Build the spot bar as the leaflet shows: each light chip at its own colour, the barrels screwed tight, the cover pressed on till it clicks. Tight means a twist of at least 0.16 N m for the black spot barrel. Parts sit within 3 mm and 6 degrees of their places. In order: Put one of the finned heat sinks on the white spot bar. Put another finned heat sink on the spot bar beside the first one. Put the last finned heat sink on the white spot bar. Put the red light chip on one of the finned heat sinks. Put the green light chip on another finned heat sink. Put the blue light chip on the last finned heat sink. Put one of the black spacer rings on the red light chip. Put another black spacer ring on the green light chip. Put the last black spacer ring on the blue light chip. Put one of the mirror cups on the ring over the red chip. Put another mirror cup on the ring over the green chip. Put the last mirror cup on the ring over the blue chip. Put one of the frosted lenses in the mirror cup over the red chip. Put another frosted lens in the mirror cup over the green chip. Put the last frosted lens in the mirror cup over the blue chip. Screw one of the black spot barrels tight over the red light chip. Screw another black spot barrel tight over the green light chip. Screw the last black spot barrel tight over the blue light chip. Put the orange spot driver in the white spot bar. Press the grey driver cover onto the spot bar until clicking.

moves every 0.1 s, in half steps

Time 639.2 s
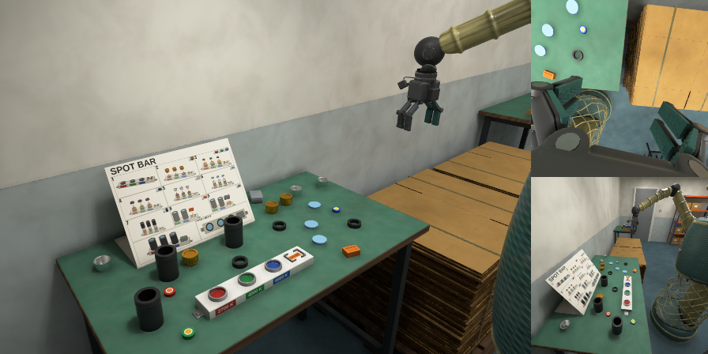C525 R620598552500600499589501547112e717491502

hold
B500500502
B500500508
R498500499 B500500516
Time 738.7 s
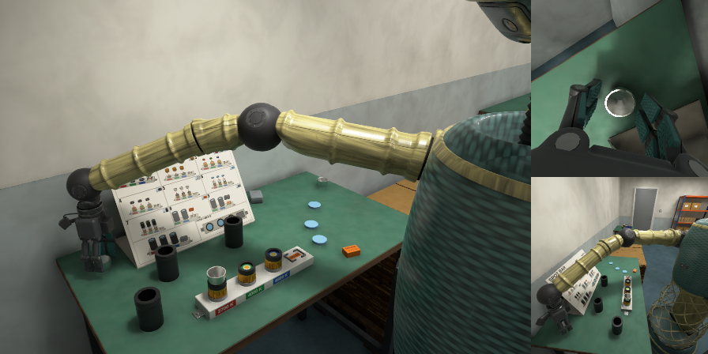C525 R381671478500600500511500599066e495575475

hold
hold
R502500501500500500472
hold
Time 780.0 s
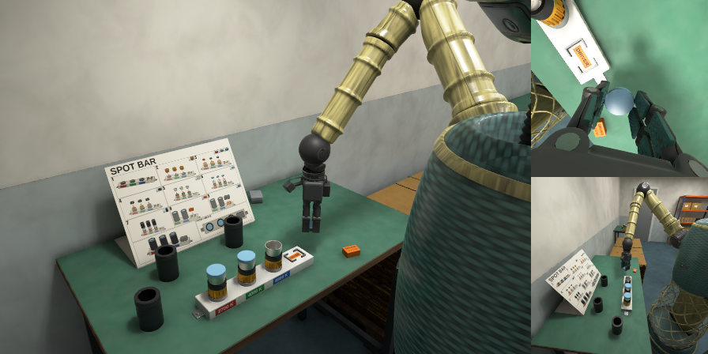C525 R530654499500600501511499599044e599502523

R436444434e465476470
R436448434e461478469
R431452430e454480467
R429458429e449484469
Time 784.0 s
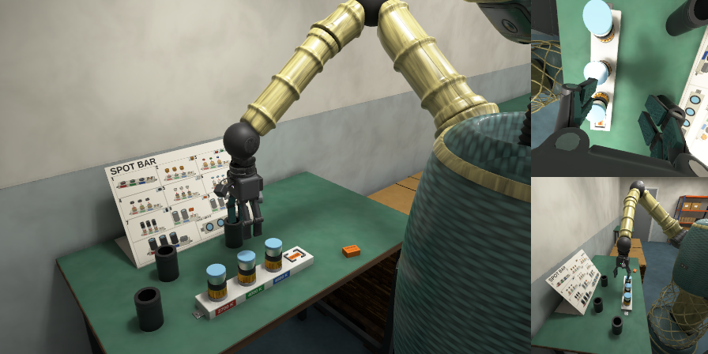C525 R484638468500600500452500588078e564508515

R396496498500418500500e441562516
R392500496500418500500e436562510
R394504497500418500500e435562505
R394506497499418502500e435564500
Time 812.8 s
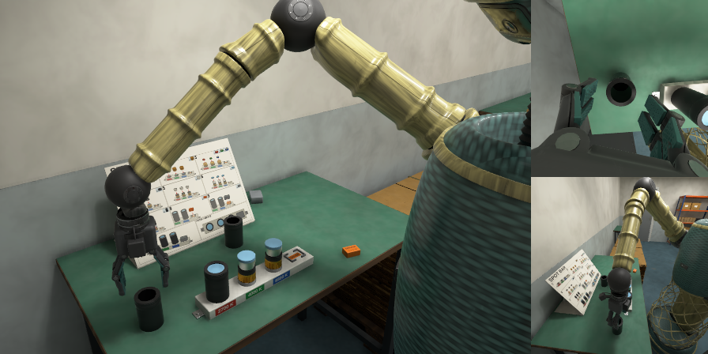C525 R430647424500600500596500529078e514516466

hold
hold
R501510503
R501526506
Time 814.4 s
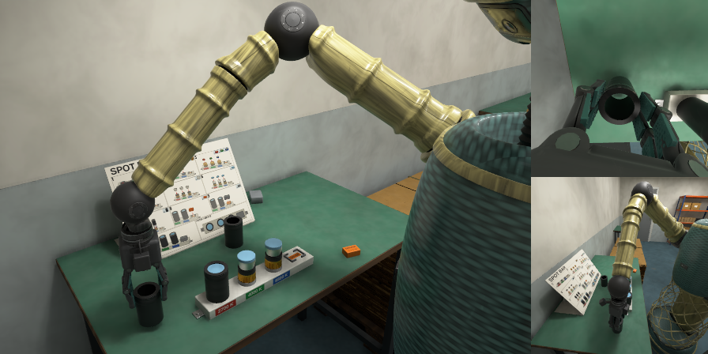C525 R430656425500600500594500535056e512520467

R507436504500418500500e526500563
R510434507501410498500e530500563
R516438508501408498500e530504560
R521440509501408498500e531504561
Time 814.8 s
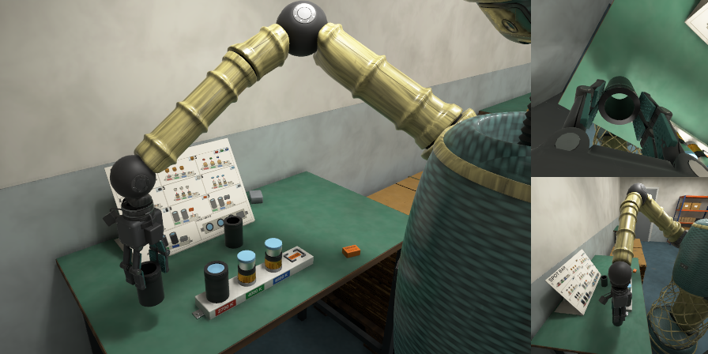C525 R433641426500600500547500588056e519520481

R527442513499408497500e535504564
R532444517498408499500e537504563
R540450519500408500500e540506563
R543456522501410498500e541510561
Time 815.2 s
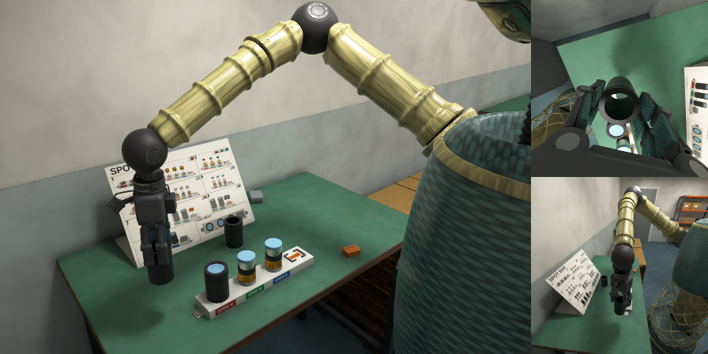C525 R440628430499600500478500598056e527520495

R549464523501408498500e543512562
R553472525501408498500e543516562
R554476526499408497500e545520563
R556482528499410497500e544522560
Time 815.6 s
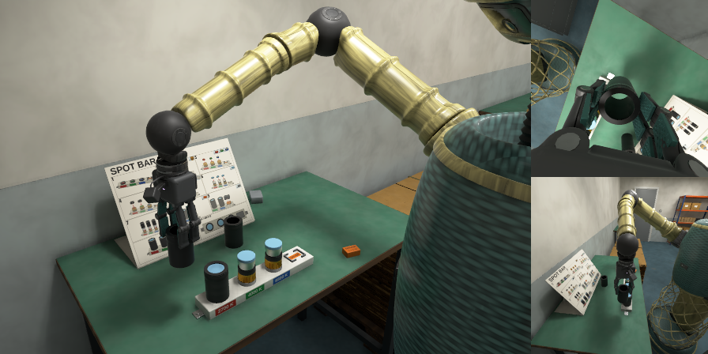C525 R451621436500600500420500559056e537524509

R558488529501410498500e545524559
R559490527501408498500e546528557
R559492527499408497500e547530555
R558496529499408497500e547530553
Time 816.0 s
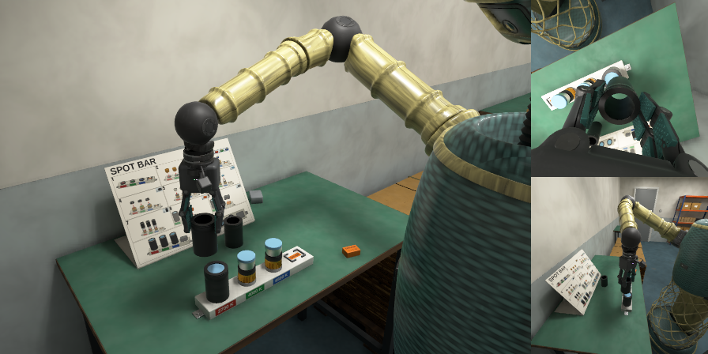C525 R464619442500600500400500493056e548530522

R558498529500408500500e549532552
R559500530500408500500e552532549
R561500528501408498500e549532545
R559502527501410498500e549532542
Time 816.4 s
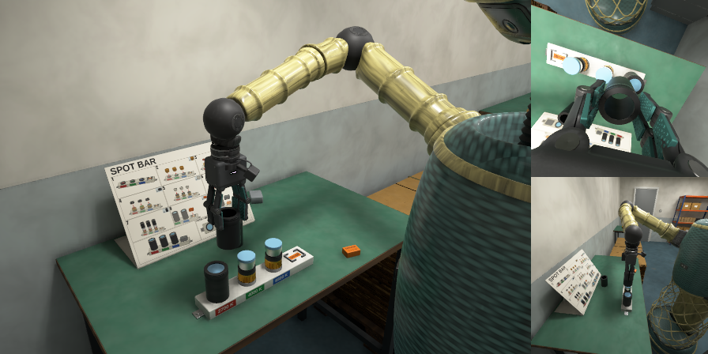C525 R478619449499600500429500430056e560537533

R556506528501410498500e550534540
R558512529501408498500e551538539
R553520525499414497500e544536534
R543526522499422497500e536534529
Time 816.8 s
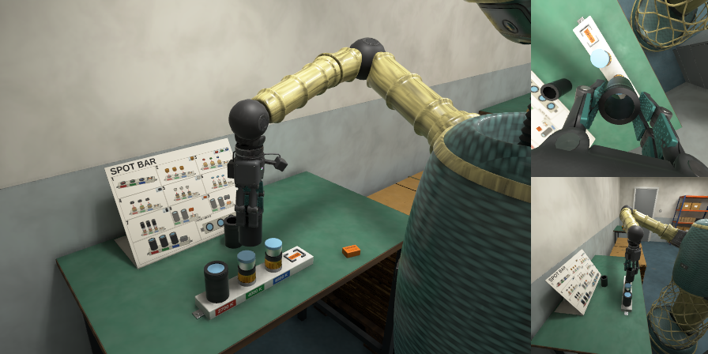C525 R490622455500600500490500401056e571545541

R527526513501438498500e521530519
R513522506500458500500
R503514499500476500500
R501506498500490500500
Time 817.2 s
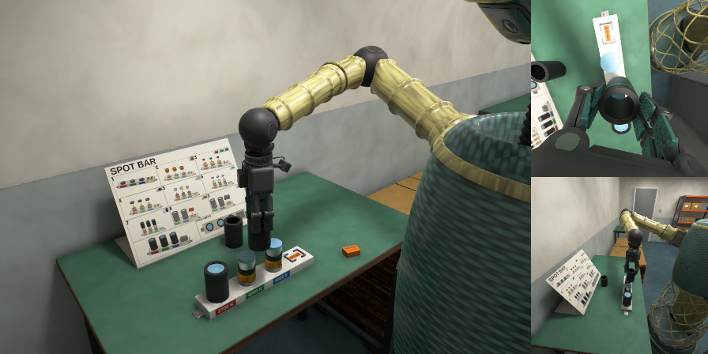C525 R494627457500600500523500403056e574550544

hold
hold
R491500496
R478502493501500498500
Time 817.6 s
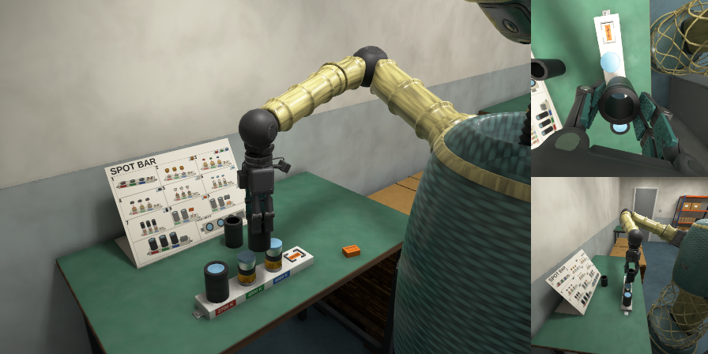C525 R494627457500600500526500403056e573550544

R471504490
R467506488503500499500
R473508490
R480508494
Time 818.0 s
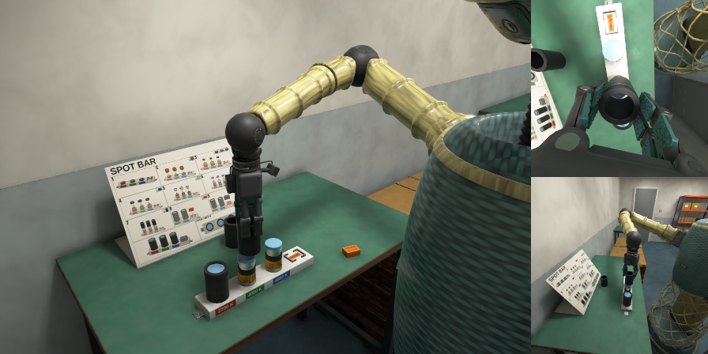C525 R487629454501600501526501403056e566549541

R491510496e489508498
R498512499e494512501
R500510500e498512503
R500510500e497506501
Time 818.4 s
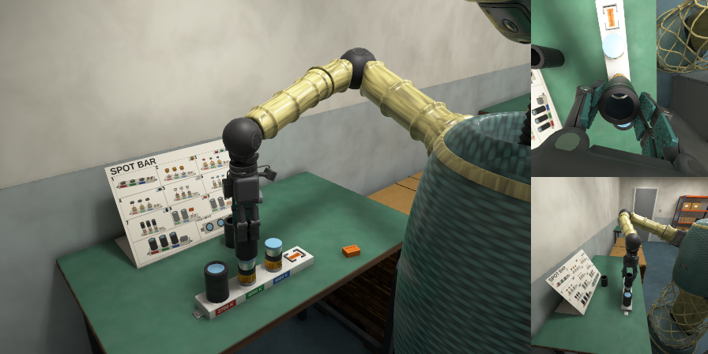C525 R486631454501600501526501403056e564551541

R500512500e499506502
R501514498
R500520500
R500528500
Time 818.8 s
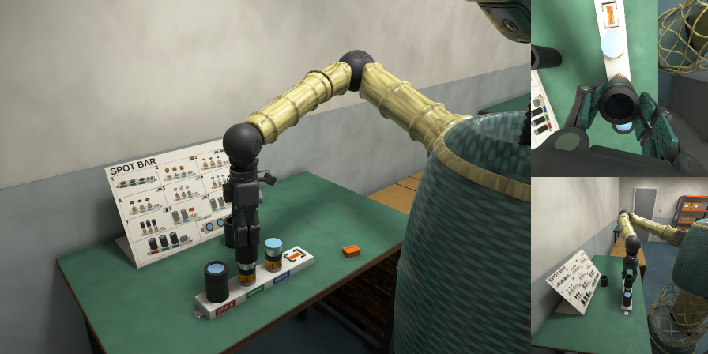C525 R486635454501600501526501403056e563553541

R501536498
R501542498e490520501
R500542500e491528503
R500538500
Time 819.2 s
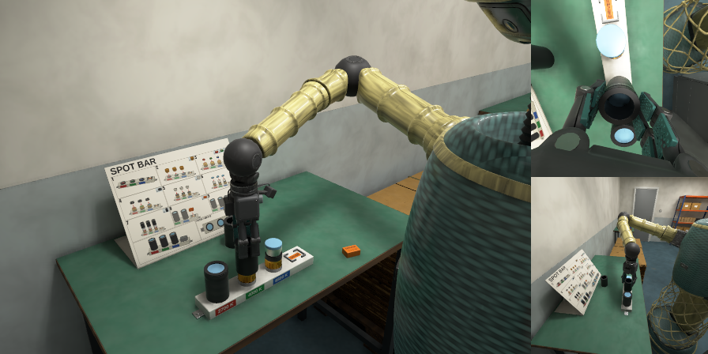C525 R486644454501600501526501403056e561557541

R501534498
R501528498
R500520500
R500512500500504500500
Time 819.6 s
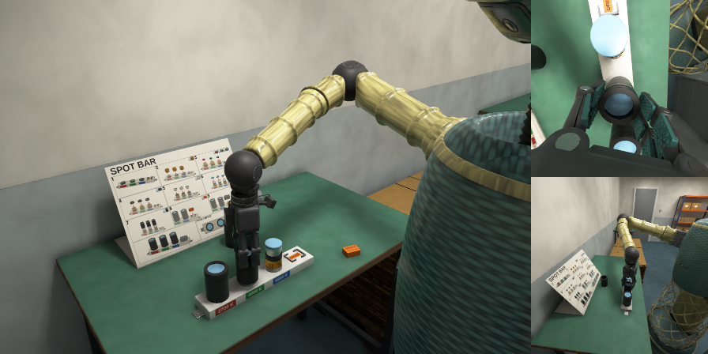C525 R486650454501600501526501403056e560560541

R499506497500528500500e499504502
R502504497500558500500
R502504497500582500500e500498500
R502504497500594500500
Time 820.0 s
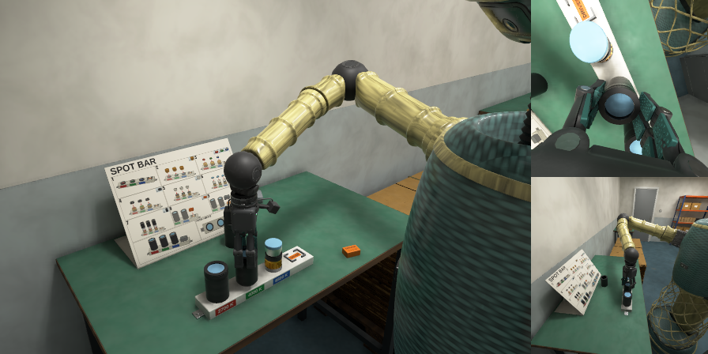C525 R486651454501600501486501401056e560560541

R501504498500600500500e498492496
R501504498500602500500e500498500
R501504498500602500500
R502502497500600500500e501492498
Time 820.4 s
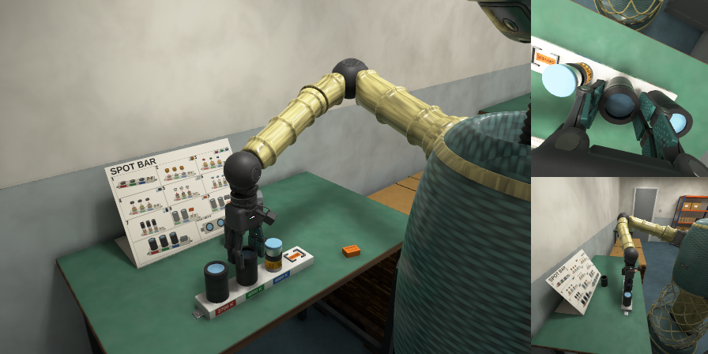C525 R486651454501600500428501430055e560557541

R502502497500602500500
R504502498500602500500e503494499
R504502498499602502500
R504502498499602502500e504492501
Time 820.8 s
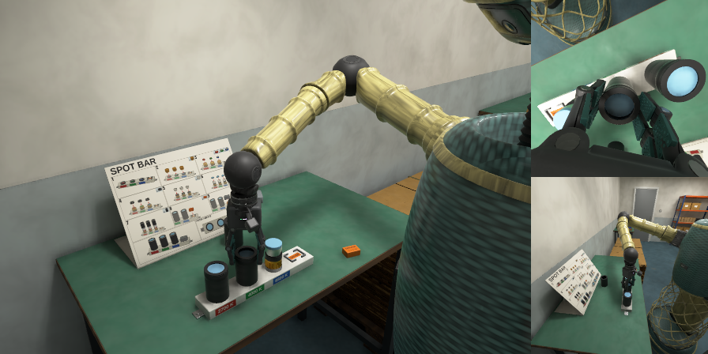C525 R486651454501600499400501500055e560555540

R504502498500602500500
R504502498500600500500e501490498
R504502498500602500500
R504502498500602500500e499488494
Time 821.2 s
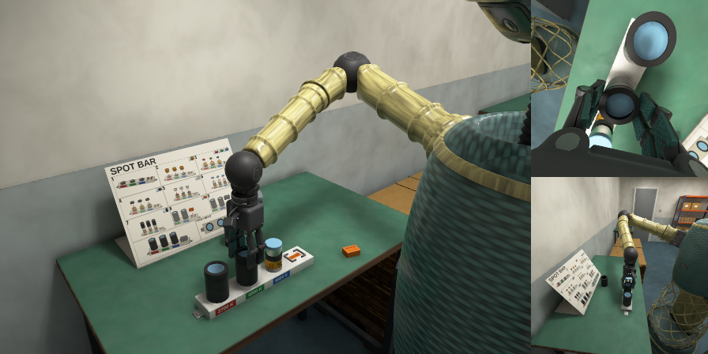C525 R486651454500600498435501576055e560553539

R504502498500602500500e501492498
R505502496500602500500
R505502496500602500500e497484493
R503502495500600500500e496490495
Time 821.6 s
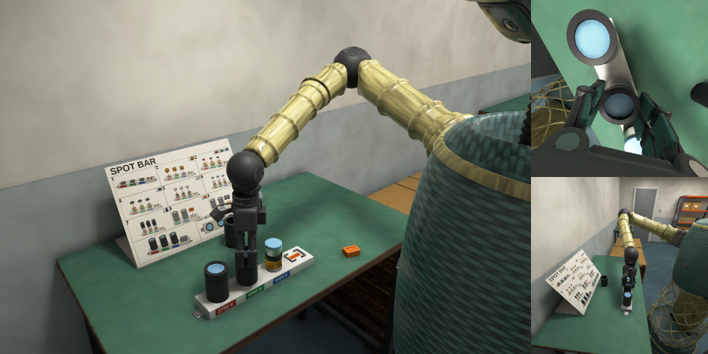C525 R486651454499600499507501600055e560550538

R503502495500602500500
R503502495500602500500e494484491
R503502495498600499500
R503502495498602499500e494486491
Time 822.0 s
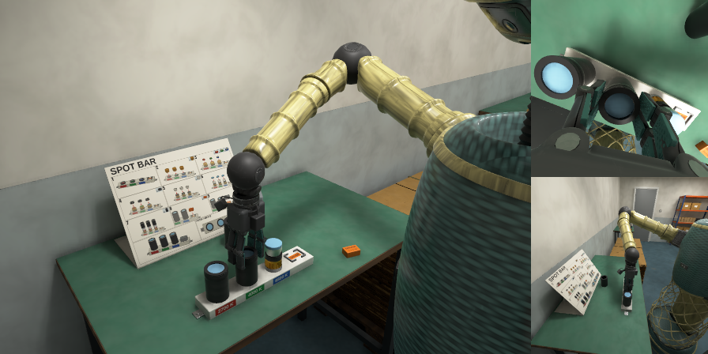C525 R486651454498600501574501567055e559546536

R503502495497602501500e496488492
R502502497497600501500e496488492
R502500497499602502500e496488492
R502500497499594502500
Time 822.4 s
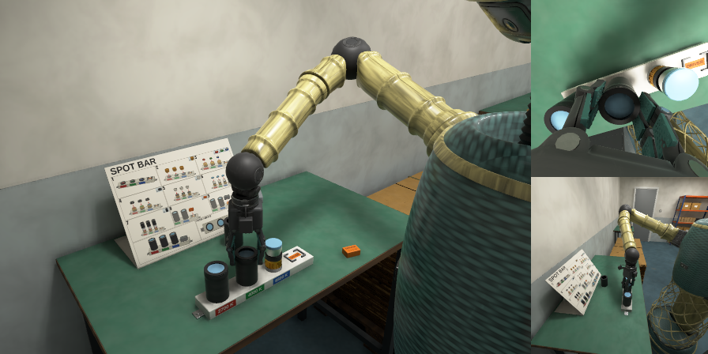C525 R486651454499600502600501496055e558543535

R501500496499578502500e496488492
R501500496499550502500
R502500497499522502500
hold
